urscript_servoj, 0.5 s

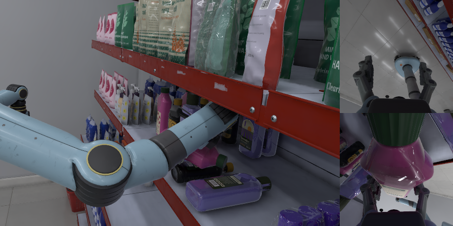R joints 26 66 67 100 -84 71, 508 -576 1215, 51 51 -69, -84 14 -52, 74. L joints 49 0 55 0 -104 0, 615 240 1033, 0 0 -100, 0 -100 0, 104. Torso joints 617. Camera -275 -827 1546, 90 36 -26, 38 -92 7
servoj([0.4569, 1.1493, 1.1729, 1.7439, -1.4688, 1.2380]) # right
rq_move(74) # right
servoj([0.8549, 0.0001, 0.9613, 0.0005, -1.8134, 0.0006]) # left
rq_move(0) # left
set_torso([0.617])

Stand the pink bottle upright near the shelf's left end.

servoj([0.1872, 1.2173, 1.6000, 1.7694, -1.0259, 1.1441]) # right
rq_move(98) # right
servoj([0.8540, 0.0005, 0.9629, 0.0007, -1.8135, 0.0003]) # left
